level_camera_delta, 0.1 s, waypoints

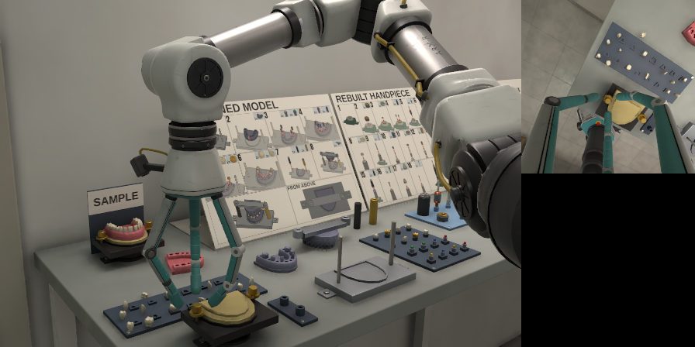R -83 346 686, 0 100 0, 80 0 60, 37, tips 0 -26 199, 21 12 199, -21 12 199. Base. Camera 417, 0 25 97, 100 -1 0

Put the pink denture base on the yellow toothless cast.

R480480570500501500540t500481500i518511500m482510500 B500500500
